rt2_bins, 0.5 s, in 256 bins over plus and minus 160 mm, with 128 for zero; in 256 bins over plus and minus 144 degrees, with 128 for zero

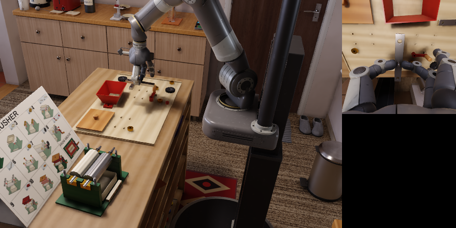R 509 -132 151, 1 -2 -100, -1 -100 2, 12, tips 0 -19 158, 30 96 176, 0 16 160, -30 95 176. Base. Camera 36 1229 877, 19 -82 -53, -97 -25 4

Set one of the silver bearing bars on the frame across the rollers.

0 123 221 138 128 128 127 255 128 128 128 128 128 128 128 128 128 128 128 128 128 128 128
